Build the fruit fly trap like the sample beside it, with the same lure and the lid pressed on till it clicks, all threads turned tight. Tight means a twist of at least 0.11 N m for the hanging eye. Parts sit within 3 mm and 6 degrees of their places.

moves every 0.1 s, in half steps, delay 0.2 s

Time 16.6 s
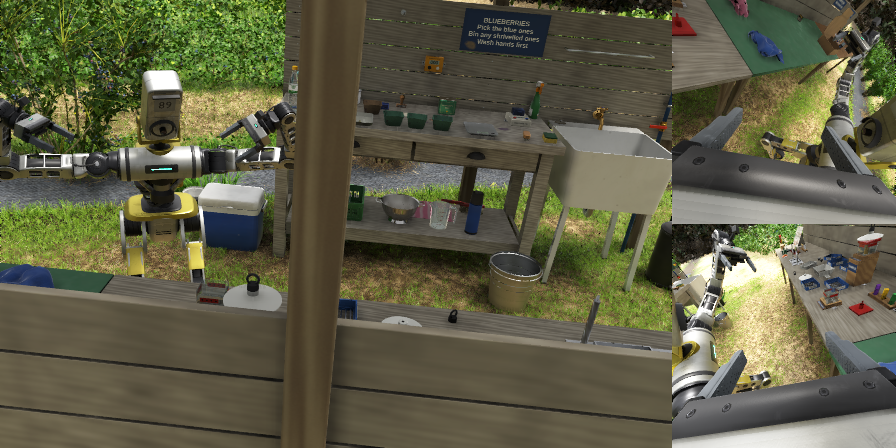C526 R297663700591539489487501401110e226701740 L423664719420552470446460574110e472689783

hold
R500496500 L500496500
R500488500e500488500 L500488500e500488500
R500478500e501478498 L500478500e500476500
R500468500e501470498 L500468500e501466503
R500458500e499458502 L500458500e500460500
R500448500e499444506 L500448500e498452495
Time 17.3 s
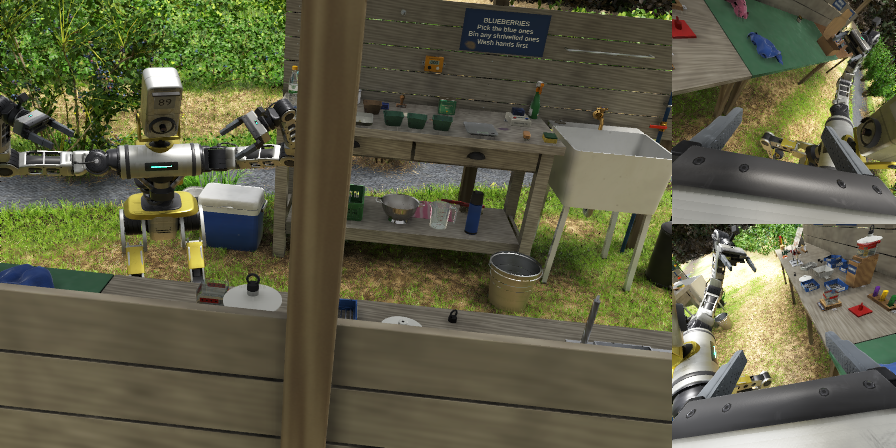C526 R297659700591539489487501401110e226698740 L423660719420552470446460574110e472687783

R500446500e499442506 L500448500e498452495
R500450500e499448502 L500450500e499452497
R500456500e500456500 L500456500e500456500
R500458500e500458500 L500458500e499458502
R500462500e500462500 L500462500e500462500
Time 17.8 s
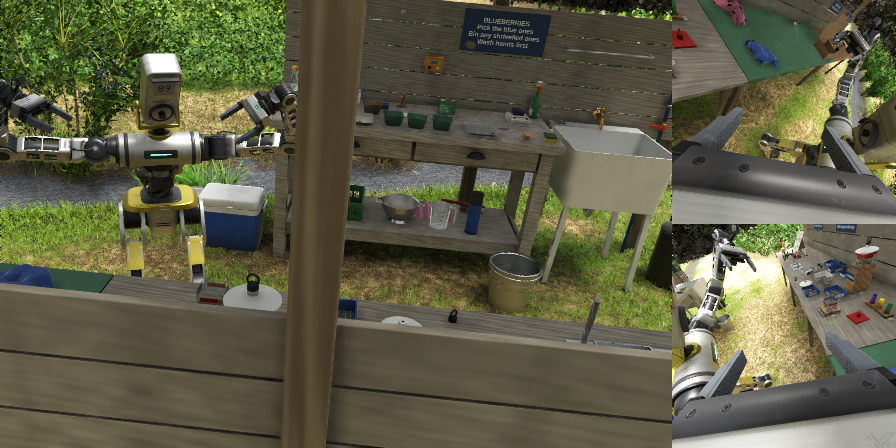C526 R297646700591539489487501401110e225685742 L423647719420552470446460574110e471674782

R500464500e500464500 L500462500e500462500
R500464500e501466498 L500464500e502464501
R500460500e501462498 L500462500e501460503
R500458500e500458500 L500460500e500458500
R500460500e500458500 L500458500e500460500
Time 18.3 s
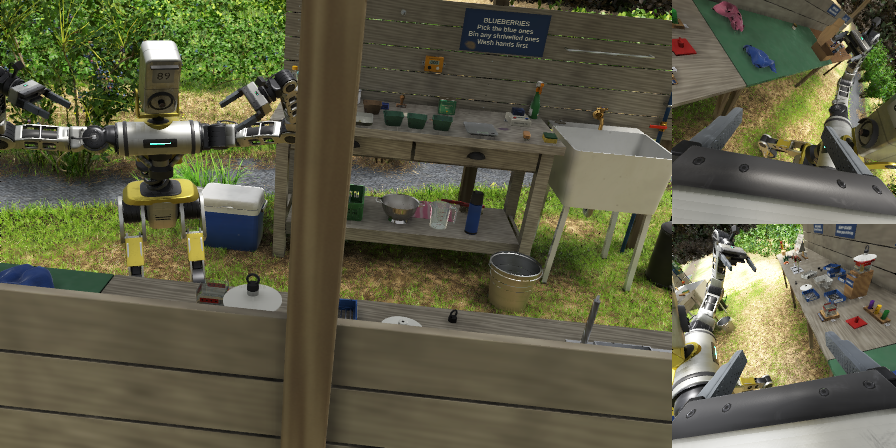C526 R297635700591539489487501401110e225674742 L423636719420552470446460574110e471664782

R500460500e500460500 L500460500e500460500
R500462500e501462498 L500462500e500462500
R500464500e501466498 L500464500e502464501
R500460500e500460500 L500460500e500460500
R500460500e500460500 L500460500e499460502
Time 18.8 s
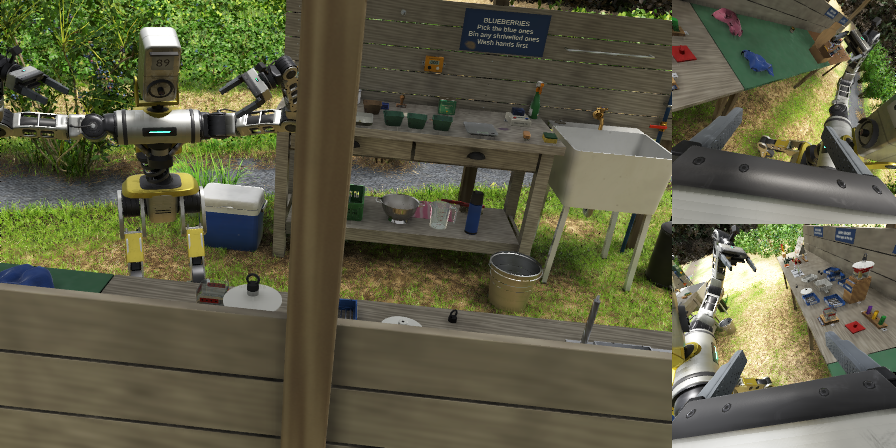C526 R297624700591539489487501401110e225663741 L423626719420552470446460574110e471653782

R500464500e500464500 L500464500e500464500
R500470500e500472496 L500470500e503468504
R500478500e503484490 L500480500e504472506
L500490500
hold
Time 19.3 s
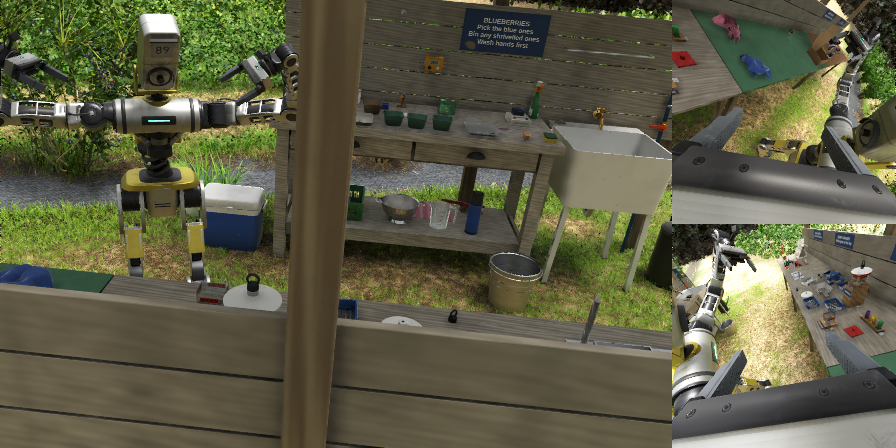C526 R297615700591539489487501401110e225653741 L422616719420552470446460574110e471643783

hold
hold
R500498500
hold
B503500503
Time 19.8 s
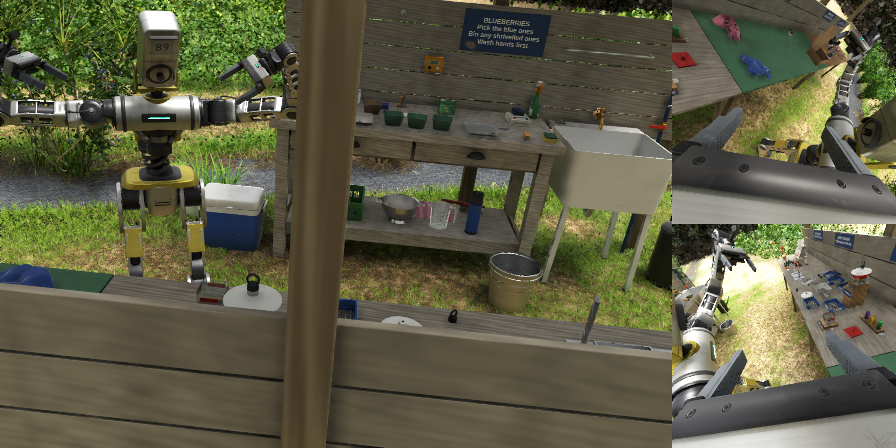C526 R297614700591539489487501401110e226653740 L422616719420552470446460574110e472641783

B509500510
B516500519
B523501528
R504500497 L503500499 B531501536
B538501544
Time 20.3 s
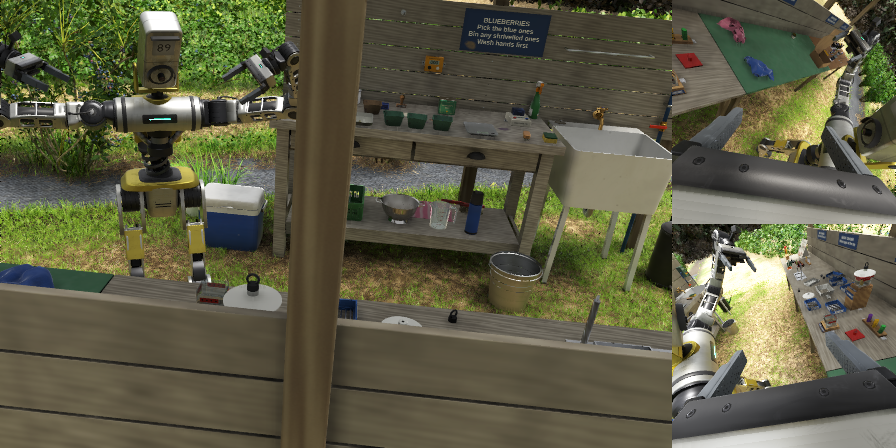C526 R302614694592539492491501400110e228653734 L427615718421552467443460572110e473641784

B544502551
B549503558
L504502501 B553503563
B558504569
B562504573
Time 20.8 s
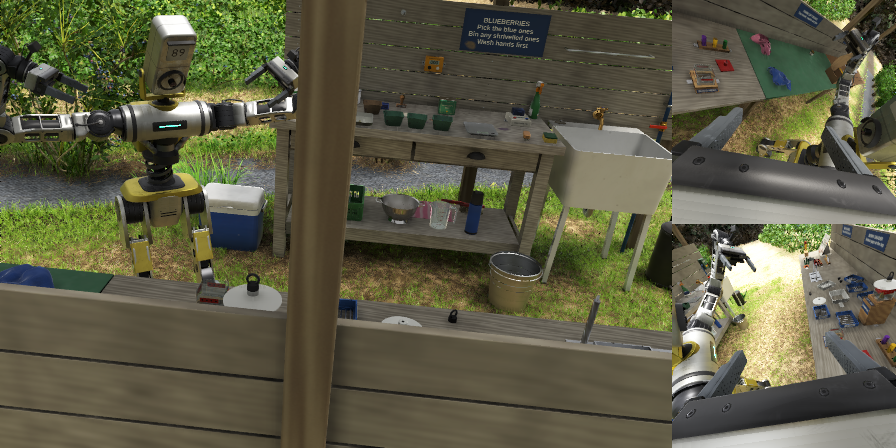C526 R331614667592539509510501400110e249653695 L449615714429552453431460560110e482641787

B565505577
R503500500 B567505580
B569505582
B570505582
B570505582
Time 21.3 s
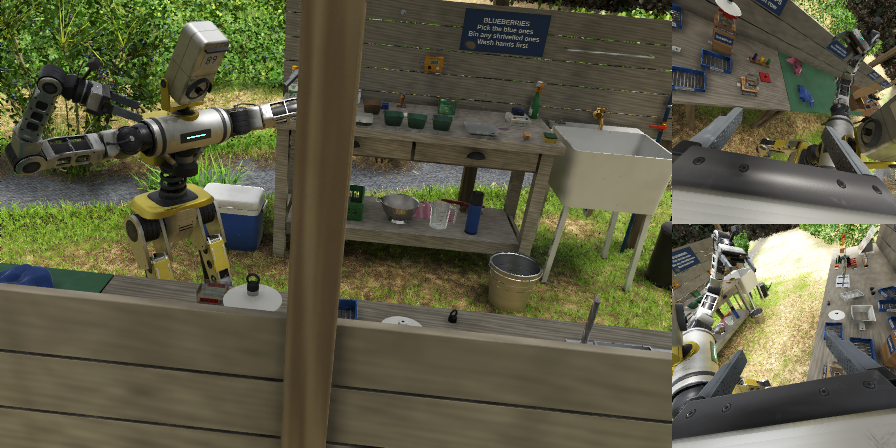C526 R383614637585539535538501407110e295652642 L483616716445552435417460538110e493641795

B569505582
R501498502 B567505580
B565505577
B562505573
B558504569
